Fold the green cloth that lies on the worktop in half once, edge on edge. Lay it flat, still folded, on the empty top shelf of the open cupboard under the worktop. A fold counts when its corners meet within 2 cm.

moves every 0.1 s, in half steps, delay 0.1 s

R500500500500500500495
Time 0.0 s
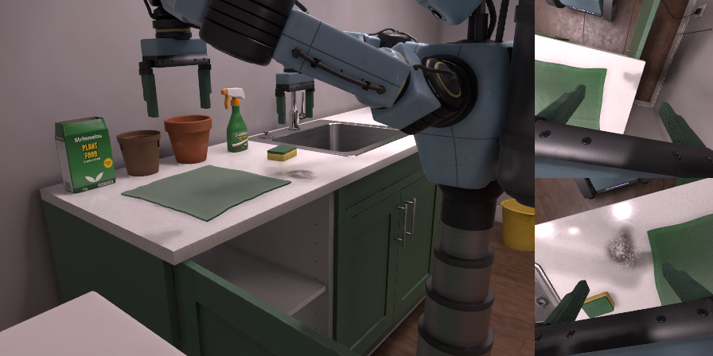C517 R519550552500600500433500426110e589506575 L458528454500600499433500426110e493490391

R494504499498510499500 L502510516500510500500
R486510498496524500492 L504524539500526500500
R478516499494534499500 L505534557500536500500
R478516501494538499495 L505536562500538500500
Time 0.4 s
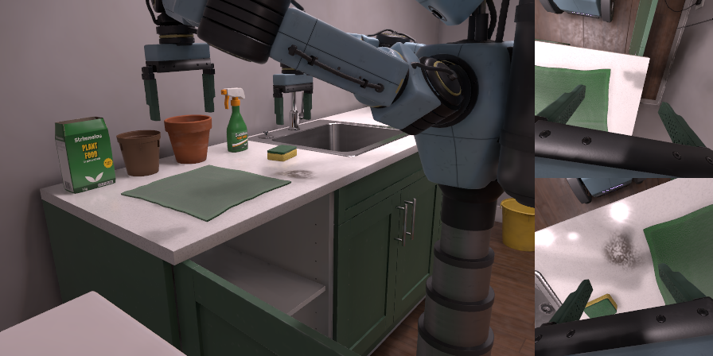C517 R516552551500600497422499437100e587507574 L459533461500600499422500438110e492490396

R478514499494538499500 L506536560502538501500
R477514496493538501495 L506536560502538501500
R477514498493538501500 L506536560502538501500
R478516501494538499495 L506536560503538499500
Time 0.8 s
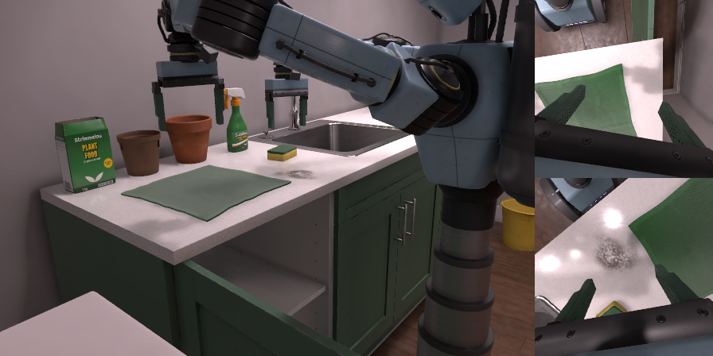C517 R511555551499600492408496462090e585509572 L460541474500600500407500462110e488489405

R477516498494536499500 L506536560503536499500
R477514498494536499495 L504536559502536501500
R476514500494538499500 L506536560502538501500
R478514501493538501495 L506536560500538500500
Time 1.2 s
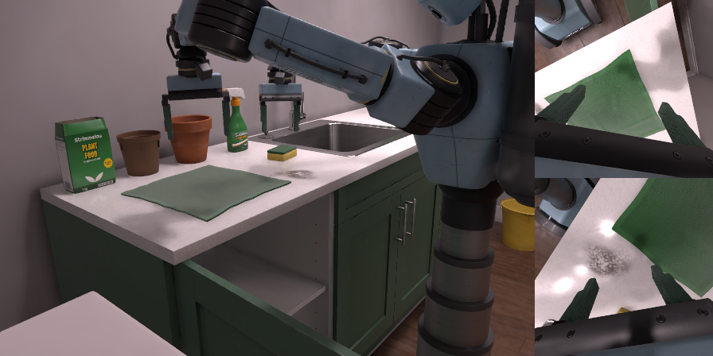C517 R506558551497599488401496489080e582511569 L461548487500600501401501490110e485491416

R477514498495538502500 L506536560500538500500
R477514498496536500495 L506536560502538501500e495506555
R477516498494536499500 L506536560502538501500
R478516501494538499495 L506534560502538501500
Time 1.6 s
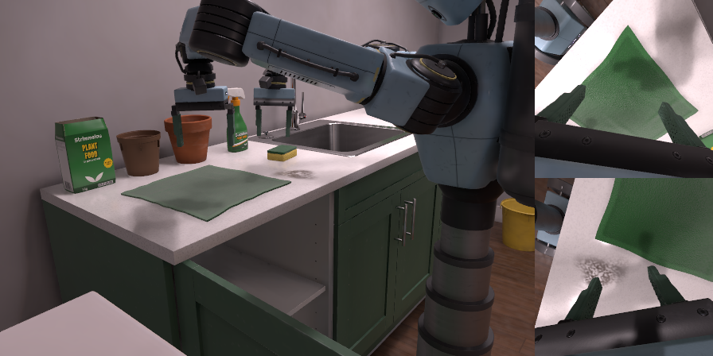C517 R501561551493599485402496517070e579514567 L462556500501600501402501518110e484493428

R476514500493538501500 L506536560502538501500
R477514498493536501495 L506536560502536501500
R477514498494536499500 L505538557502536501500
R476514500494538499494 L506538555502534501500
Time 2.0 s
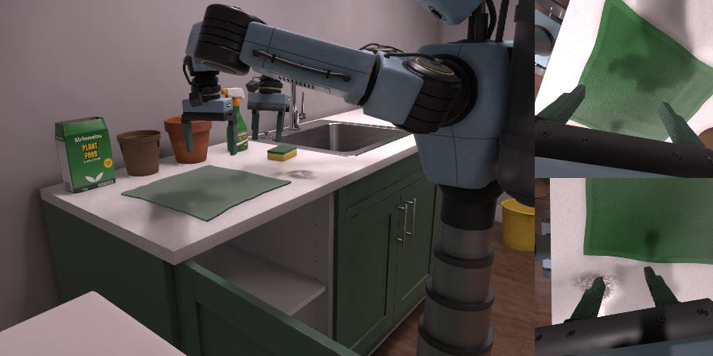C517 R496564551489598483410498544060e577516564 L464564513501600501411500545110e484498441

R476514500494538499500 L503546547502530501500
R478514501494538499500 L503554538502524501500e505524542
R482512501496528500500 L502560525500516500500
L502564514500508500500
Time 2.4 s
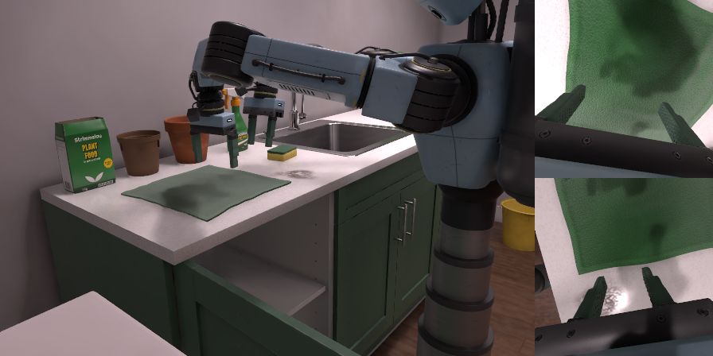C517 R492567551485597482424500565054e575518561 L464575521501600502420500560110e485504450

L501562507500504500500
L499554502
L500544500
L500536500
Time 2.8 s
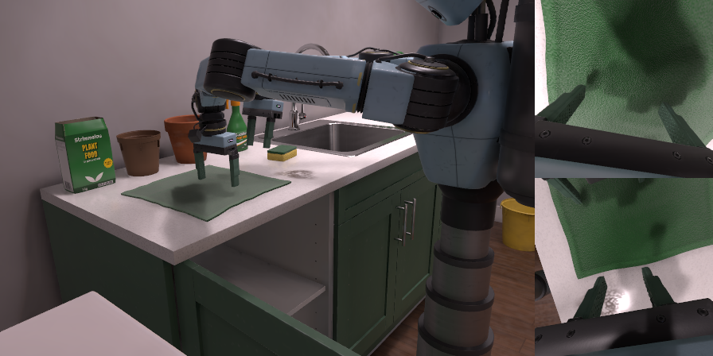C517 R491567551484597482425500566054e575518561 L465587522501600501422500562110e484511452

L500522500
hold
hold
hold
L517504492500502500500
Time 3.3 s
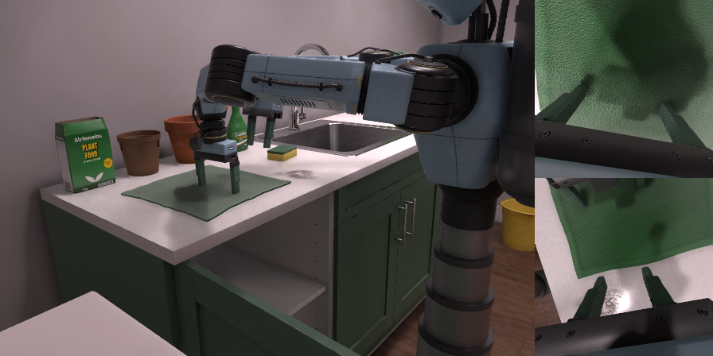C517 R492567551484597482425500566054e575518561 L464590522501600502421500562110e484512453

L534504482500506500500e495486478
L541504477500508500500e494482473
L539500476500506500497e494484473
L523482482500504500500e496480479
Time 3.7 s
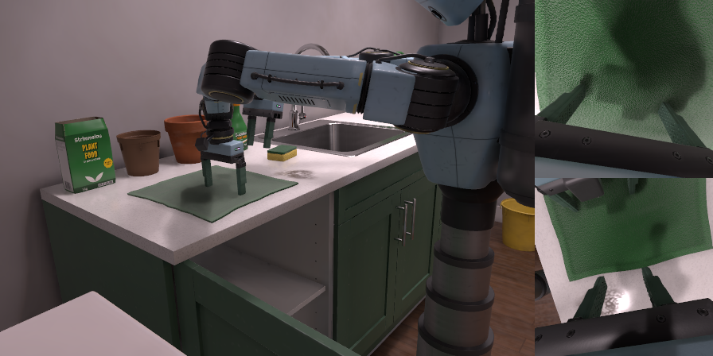C517 R492567551484597482425500566054e575518561 L471590519501600502424499565110e483509448

L507462490500502500490
L489448491501500498491
L477448483501500498488
L459454469
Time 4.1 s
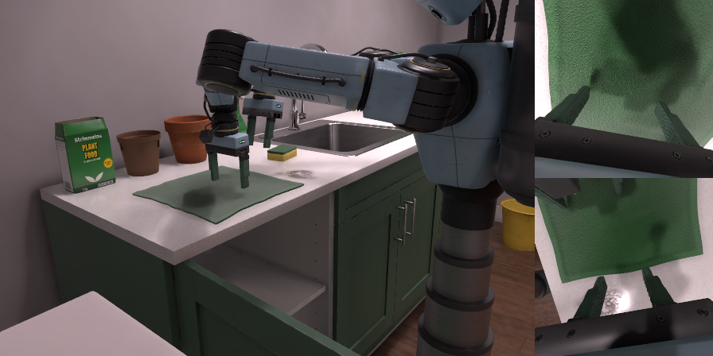C517 R492567551484597482425500566054e575518561 L471581516501600502425500566091e483505443

L446460458500500500489
L434468451e496492461
L428474446501500498489e497492463
L425474442
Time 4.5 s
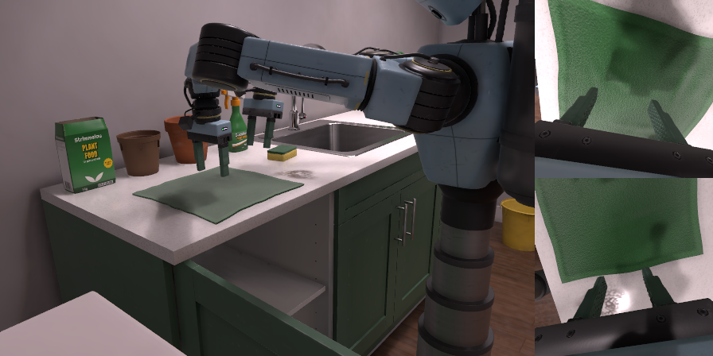C517 R492567551484597482425500566054e575518561 L459574507502600502425500566069e482503435

L425474442500500500489
L424476444500500500500
L431478449
L457486468
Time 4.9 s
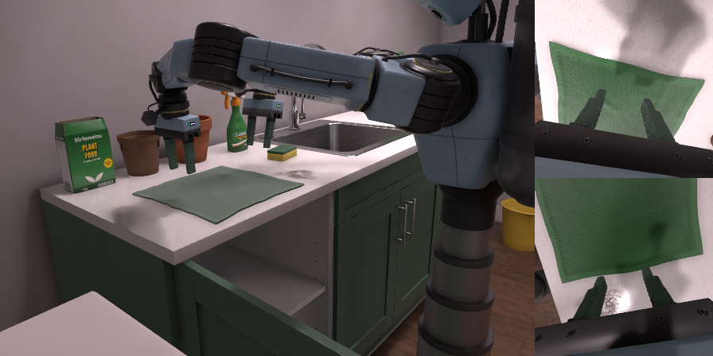C517 R492567551484597482425500566054e575518561 L443568494503600503425500566054e481504429

L485496489502500501500
hold
L500500500500500500500
L500500500
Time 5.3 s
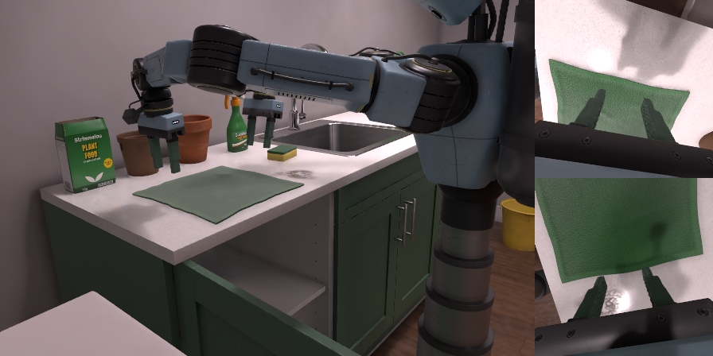C517 R491567551484597482425500566054e575518561 L439567491503600504425500566054e481504429

R500504500 L501506503
R497528503 L505532509
R491554505 L507558514e498516514
R489564504 L508572517
R492560503 L508568517500498500500
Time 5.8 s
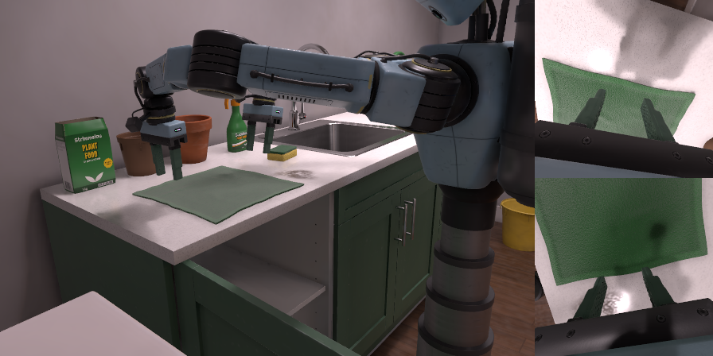C517 R490575551484597482425500566054e574523559 L440575493503600503425500566054e480508431

R494554504 L508560512
R495548502502498501500 L507552510
R497540503 L504542506
R499530502 L501532503
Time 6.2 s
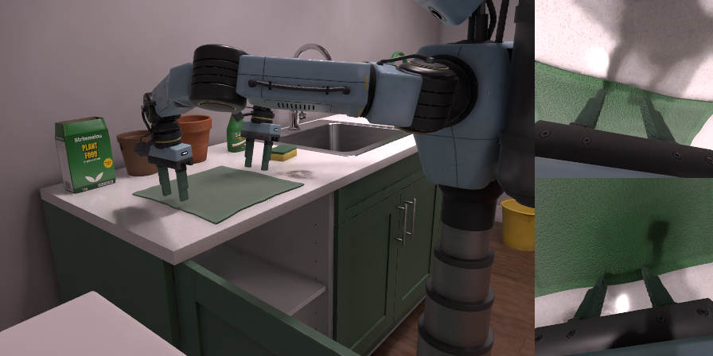C517 R489586552484597482424500565054e572528557 L442588496503600503424500565054e480513434

R500516500 L499516502
R500508500
hold
hold
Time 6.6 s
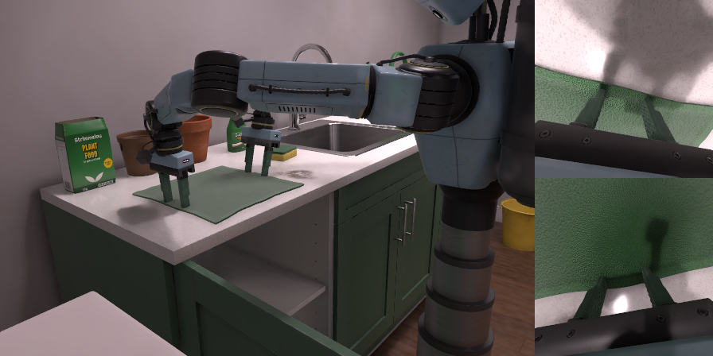C517 R489588552484597482424500565054e572529556 L442590496503600503424500565054e480514434

R498508499500500500490 L500508500500500500490
R496506498500500500490 L498506499500500500490
R496506498500500500490 L496506498500500500490
R496506498500500500490 L497506497500500500490
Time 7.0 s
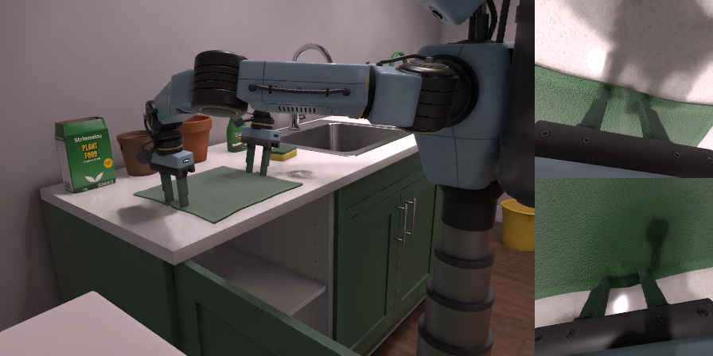C517 R489588552484597482424500565039e572529556 L442590496502600503424500565041e480514434

R497506497500500500490 L497506497500500500490
R497506497500500500490 L497506497500500500490
R497506497500500500490 L497506497500500500490
R496506498498500499490 L497506497500500500490
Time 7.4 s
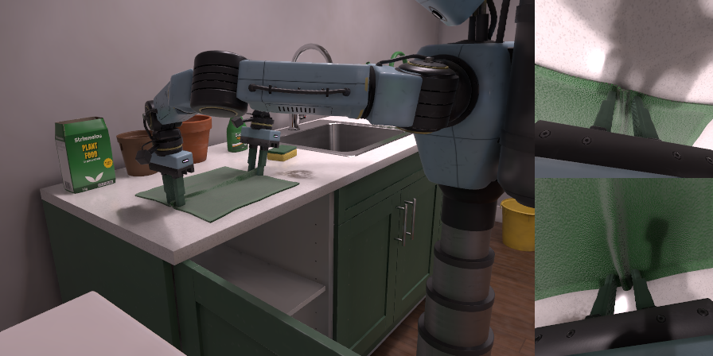C517 R489588551484597482424499565019e572529556 L442590496502600504424499565021e480514434

R496506498498500499491 L497506497498500499490
R497506497500500500493 L497506497498500499492
R499506497500500500495 L497506497500500500494
hold
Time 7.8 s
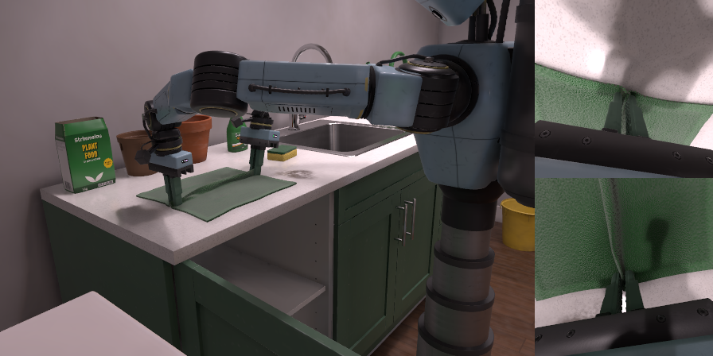C517 R488588551484597482424500565005e571529555 L441590495502600504424499565007e480514434

hold
hold
hold
R499508502501500498490
hold
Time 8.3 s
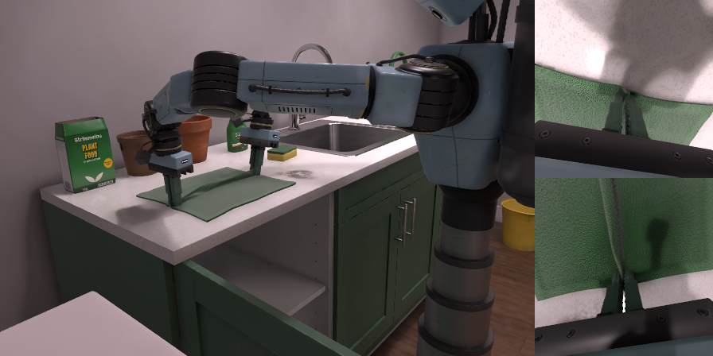C517 R488588551484597481424500565005e571529555 L441590495502600504424499565007e480514433

hold
L499506497498500499500
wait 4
R496470505505500504500 L494468499503500503500e501478487
R490430508508500510500 L489430504507500508500e504456477
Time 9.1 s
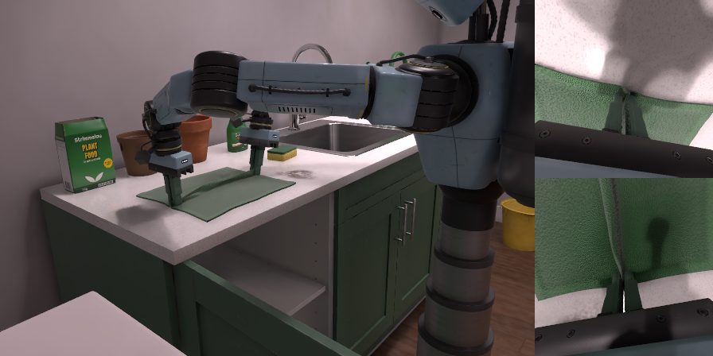C517 R488588551484597482424500565005e572528556 L441589495502600504424499565007e480513433

R489406510510500513500 L490406508510500511500
R489404510510500513500 L490406508510500513500
R483406514511500514500 L484406512511500514500
R481408518513502515500 L480410515513500515500
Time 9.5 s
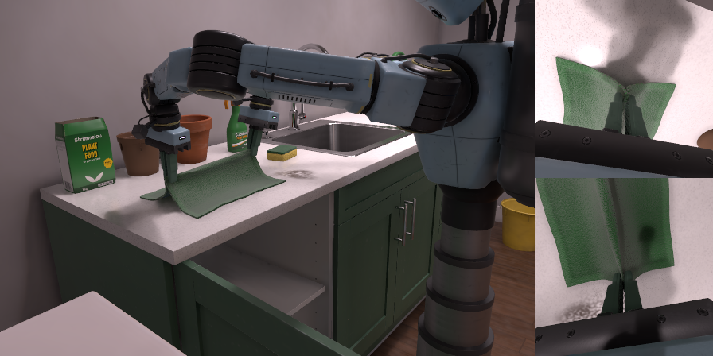C517 R485568553475596489425488565005e574517560 L439570497493599511425488565007e481504428

R485416515513500515500 L484416512511500514500
R488428512512500512500 L489428510511500514500e507472485
R493454506510500511500 L496454505510500511500e507476479
R502478496510500511500 L502480496508500510500
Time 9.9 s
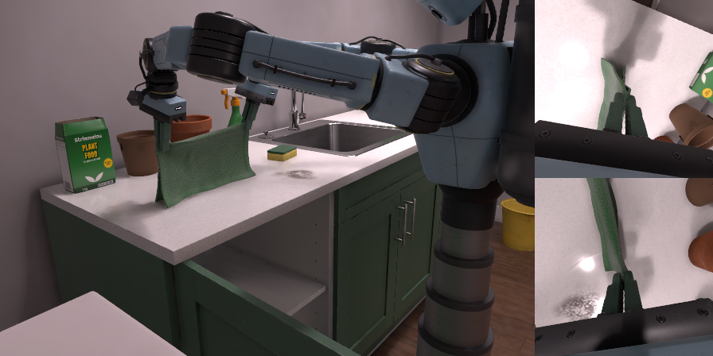C517 R482552556466594498427475563005e576509561 L436553500484597520427474563006e482498424

R515502487508500510500 L515502485508500510500
R528516477507500510500 L529518476507500510500
R539526467507500508500 L537526466507500508500
R546530461509500509500 L543530462509500509500
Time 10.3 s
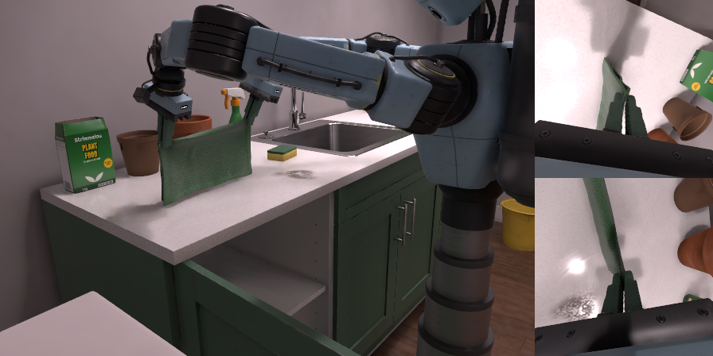C517 R486553552459591503429466561005e583508569 L440555496477594525429466562006e483499412

R548534456507500510500 L547534458509500509500
R551538455507500508500 L550538457507500508500
R550546457506500507500e522500519 L548546456506500507500e515524437
R547552458506500507500e514504513 L547554458506500507500
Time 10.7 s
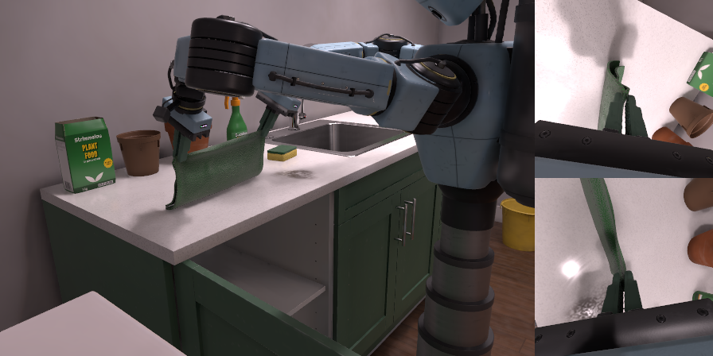C517 R497560543453588509432458559005e589508575 L450562488471591531431458559006e486505397

R547560460505500504500 L547560460504500506500
R546566461505500504500 L546566461505500504500e517548448
R543564462505500504500 L542564464505500504500e517546457
R541560463505500504500 L541560463503500503500
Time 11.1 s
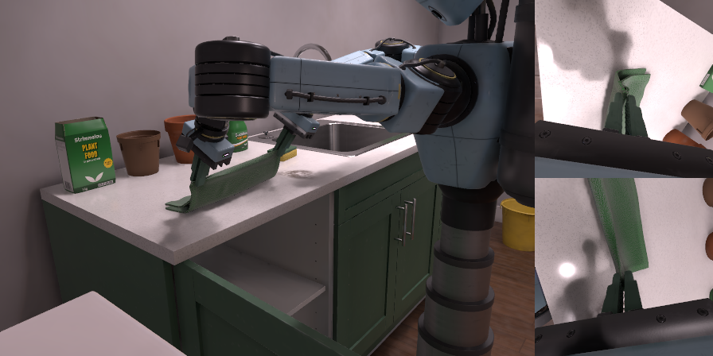C517 R507573535449585512434453558005e590513577 L460575479467588534433453557006e490513387

R536550468 L535550470503500503500
R529540474 L529542476
R521528483 L519528482
R514518489502500501511 L515516487500500500510
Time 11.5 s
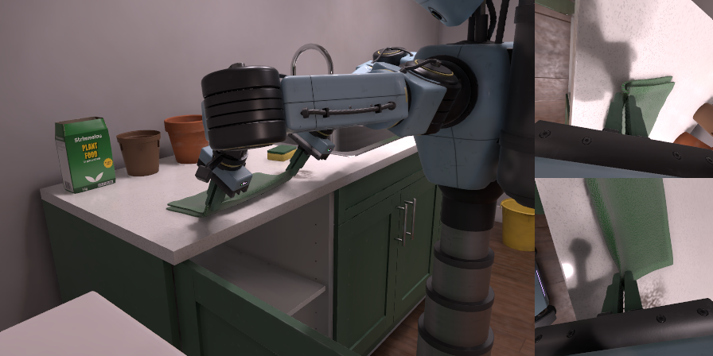C517 R514583528448585513434451557005e589518577 L467585473466587536434451557006e492518381

R507506494 L508506493
R504500495500498500521 L504502495500500500518
R503494497 L503496497
R503488497500500500507 L506488496500500500506
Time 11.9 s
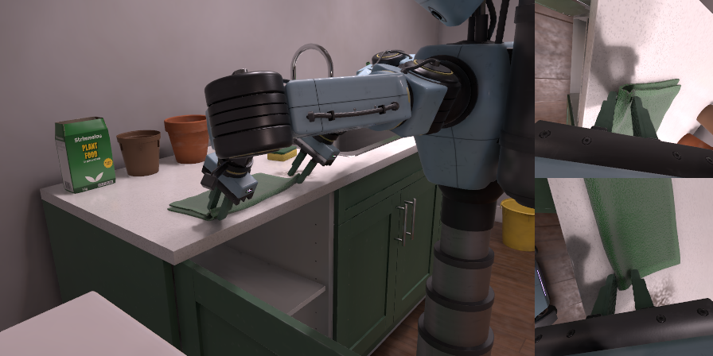C517 R516585527448584513434451557031e589519577 L469586471465587536434450557030e493519380

R504474495 L506474496
R505460494500500500514 L504462495500500500514
R503444497 L503444497
R502436501 L501436498
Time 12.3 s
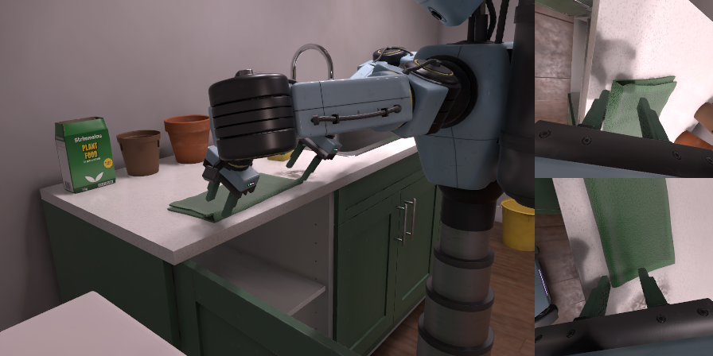C517 R517578526448584513434451557051e590514577 L470580470465587536434450556050e495519377

R502456501 L500454500
R500484500
hold
hold
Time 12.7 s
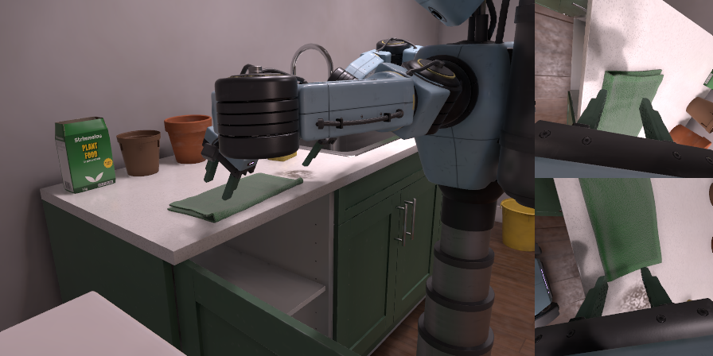C517 R517571526448584513434451557051e591511577 L470572470465587536434450557050e496518377

R531478518496508494500e526474516 L496498505504486500503
R565454536491516485500e550460529 L494498508511472500506
R580444547489518484500 L496496509513466501500
R581448545490518483500 L494496508513464501500
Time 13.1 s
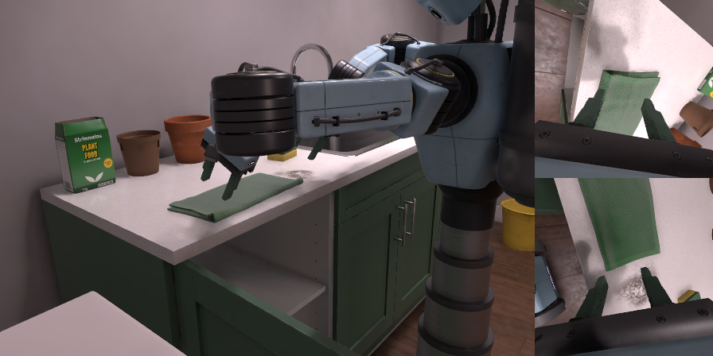C517 R525564531454588513435457563051e600505582 L469572471461585535427448545056e494517378

R578446546490520483500 L491496509513464501500
R578444546490520483500 L492498507513466499505
R581444545490518483500 L495498506512466499500
R581446543490518483500 L495496506511466500503
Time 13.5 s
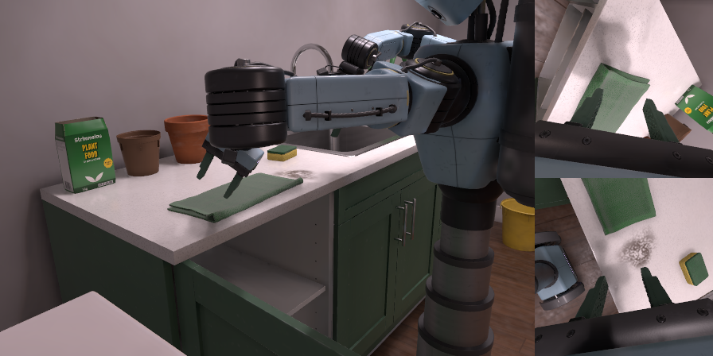C517 R542553541467594512441469574051e615499588 L467571473451581532419444519061e492516383

R579446544490520483500e576474512 L492496507513466501500
R578446546489520480500 L492496507513464501500
R581444545489518480500 L495496506513464501500
R581444545490518483500 L495498506513466501505
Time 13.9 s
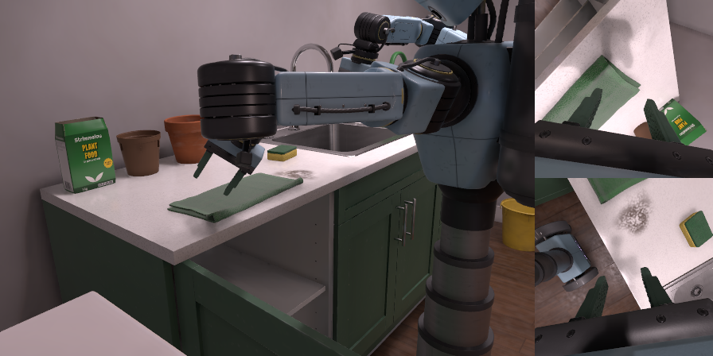C517 R559541550481598508448482584051e632495590 L466570475443578525418443493064e488514389

R579444544490518483500 L495498506513466499500
R580444542490518483500 L493496506513466499503
R579444544490520483500 L495498506511466500500
R575448542490518483500e555492494 L495498506511466500500e487488538
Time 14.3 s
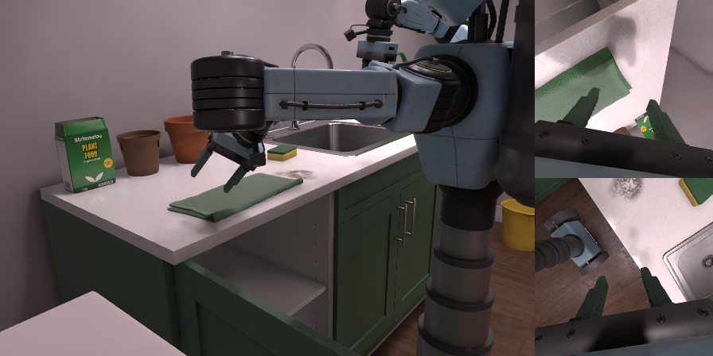C517 R576529559493600503458494591051e646494590 L465570476438576518423445467072e485513396

R548466526494512489500 L495498506513466501500
R518488508498504495500 L495496506513464501505
L496498505513464499500
L495498506513466499503
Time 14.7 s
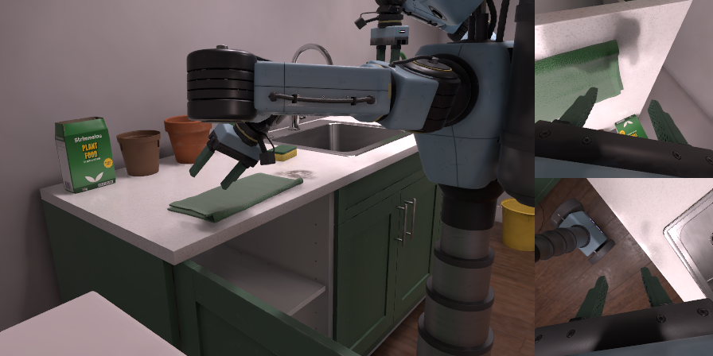C517 R584523564499600500465500594051e650493590 L464569478434575508436449443077e483512403

L498498505511466500500
L496498505511466500503
L495496506513466501500
L497498507513466501500e494492532
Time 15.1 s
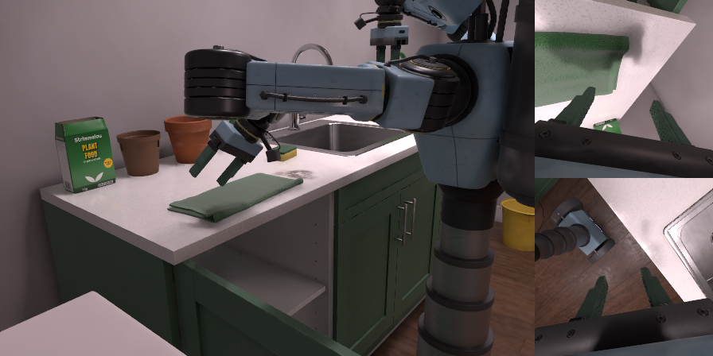C517 R584523564500600500465500594051e650493590 L463569479433574497453454425083e481512411

L498498505513466501500e495496531
L498496505513466501505
L498498505513466499500
L498498505513466499503
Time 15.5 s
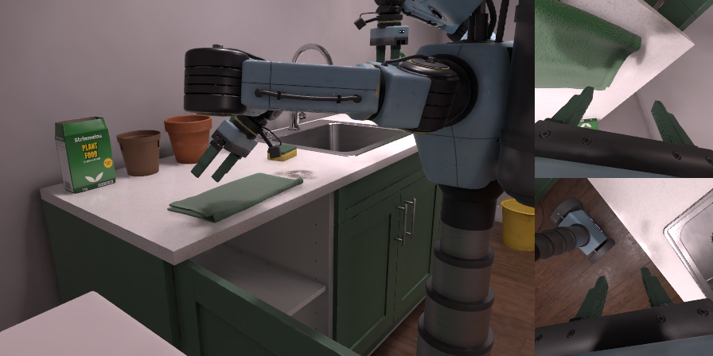C517 R584523564500600500465500594051e650493590 L463568480434574487474462411088e480512417

L498498505511466500500
L497498507511466500503
L499498508513466501500e498496523
L499498506513466501500e500488524
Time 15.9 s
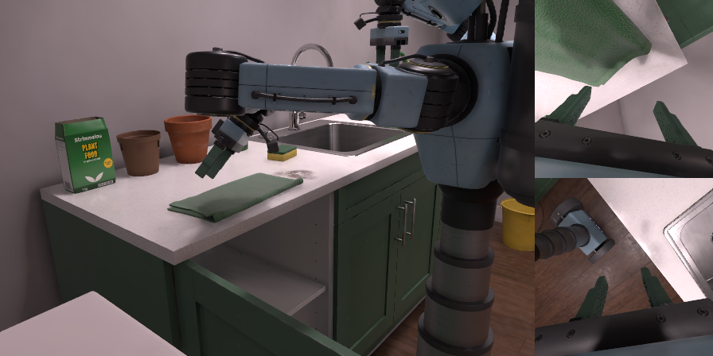C517 R584523564500600500465500594051e650493590 L462568481439576478499471404094e479512423

L499498506513466501500e502480525
L499498506513466501505e503478523
L499498508513466499500e504476521
L499498508513466499503e504480521
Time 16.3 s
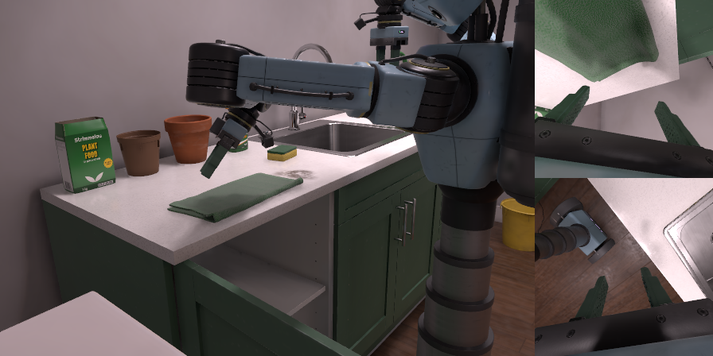C517 R584523564500600500465500594051e650493590 L462567483445578470523480405099e480508428

L499498506513466501500e503488519
L499500506513466501503e503492519
L499500508513466499500
L500498509513466499500
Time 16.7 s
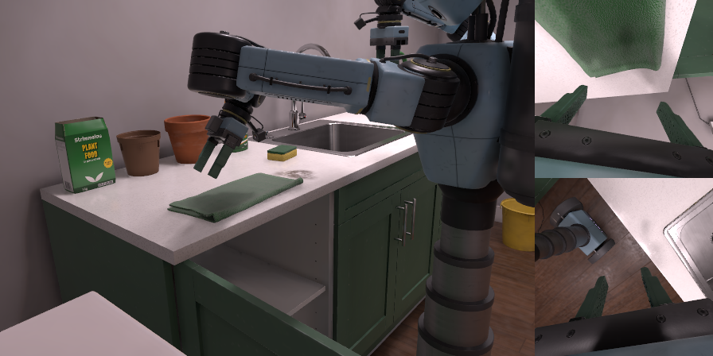C517 R584523564500600500465500594051e650493590 L462567484453581465547489412105e481506432

L500498509511466500500
L500498509511466500505
L500500509513466501500e501498512
L499498508513468501500
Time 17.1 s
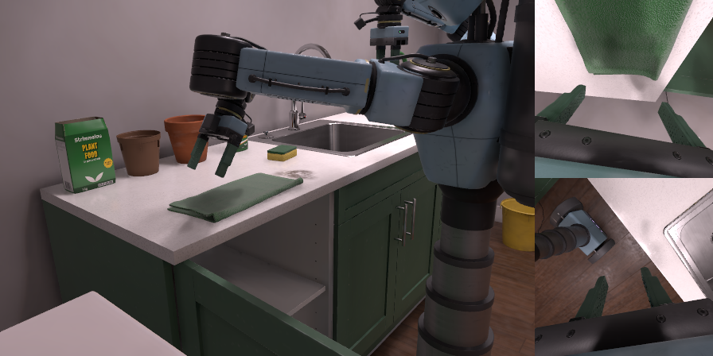C517 R584523564500600500465500594051e650493590 L462567486462584461568497427110e481507435

R500500500 L498498504509480500500
hold
L500500500500500500500
hold
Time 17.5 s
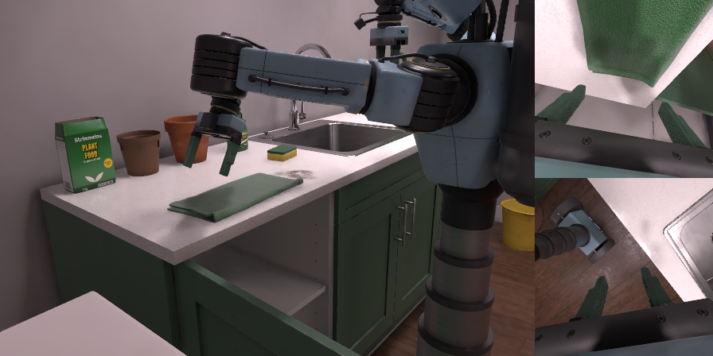C517 R584523564500600500465500594051e650493590 L461567487467586461577500436110e481507435

L500506500
L499532502497500501500
L500560504497500503500
L502570505496500505500
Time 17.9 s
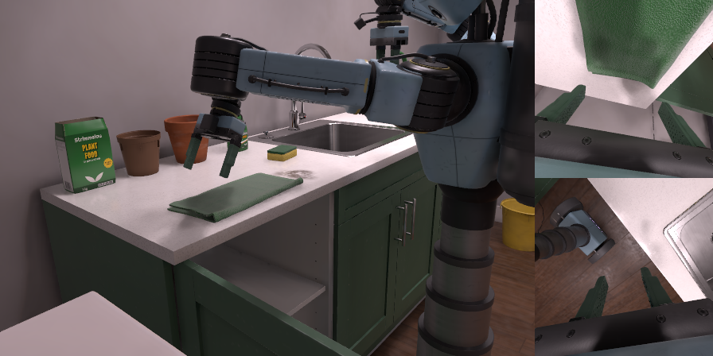C517 R584523564500600500465500594051e650493590 L462571487467585460577500436110e480510437

L500564504496500505500
L500554504497500503500
L501544503
L499534502e501510512
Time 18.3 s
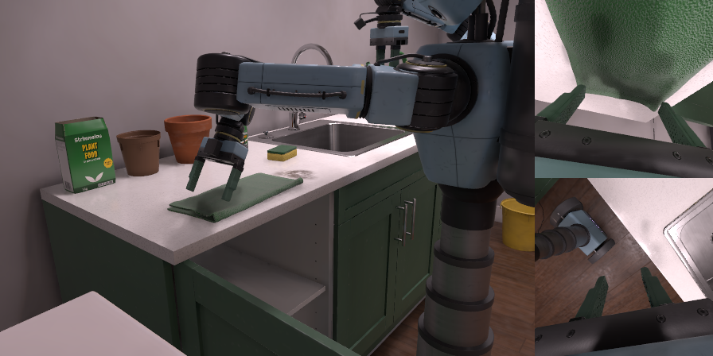C517 R584523564500600500465500594051e650493590 L462584488464583457577500436110e481516441

L500526500500500500500
L500514500
L500508500500500500490
L500508500500500500490
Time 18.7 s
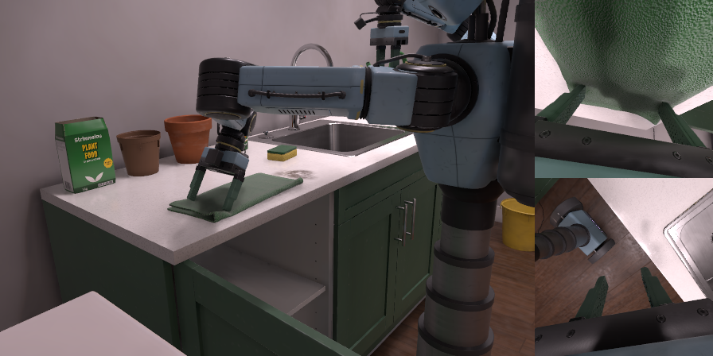C517 R584523564500600500465500594051e650493590 L462588488464583457577500436110e481517442

L498508499500500500490
L497508497503500499490
L497508497503500499490
L498508495500500500490
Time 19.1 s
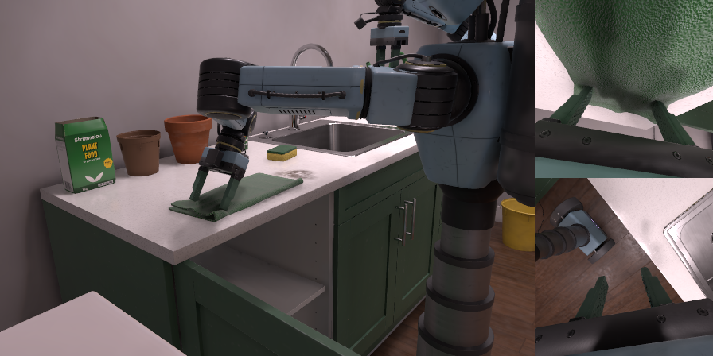C517 R584523564500600500465500594051e650493590 L462588488464583457577500436087e481517441

L497508497500500500490
L497508497500500500490
L495508496501500498490
L495508496501500498490
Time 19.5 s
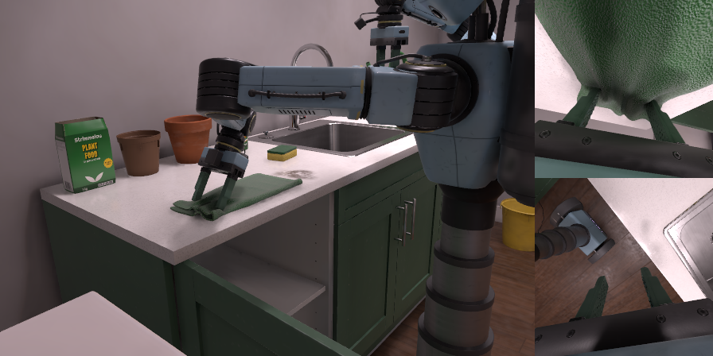C517 R584523564500600500465500594051e650493590 L461588488464583457577500436068e481517441

L496508494502500501490
L498508495500500500490
L498508495500500500490
L497508497500500500490
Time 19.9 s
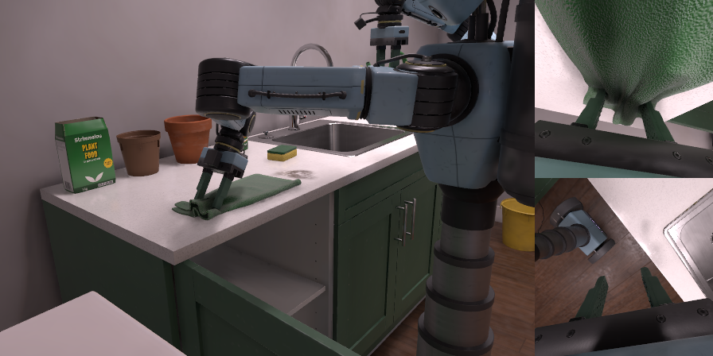C517 R584523564500600500465500594051e650493590 L461588487464583457577500436048e481517441

L495508496500500500490
L497508497501500498490
L497508497501500498490
L499508497500500500490
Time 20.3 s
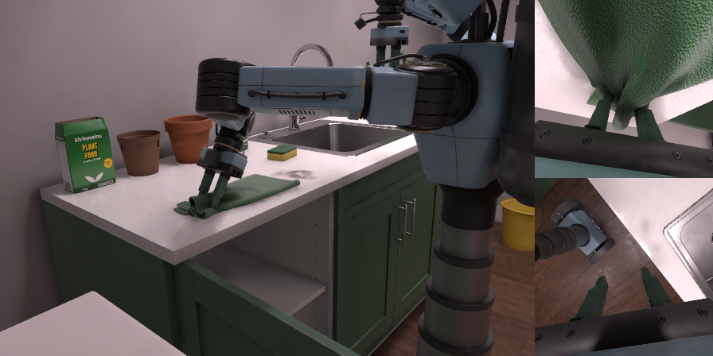C517 R584523564500600500465500594051e650493590 L461588487464583457577500436029e480517440

L499508497500500500490
L499508497500500500490
L499508497501500498490
L499508497501500498491
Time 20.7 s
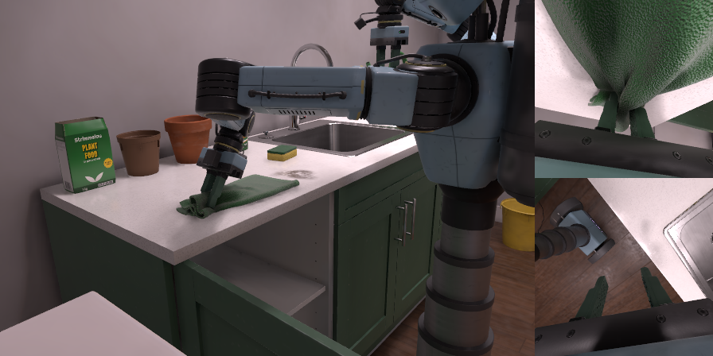C517 R584523564500600500465500594051e650493590 L461588487464583457577501436016e480517440

L499508497501500498492
L499508497500500500493
L499508497500500500493
L500502500500500500493
L507472508501506498500
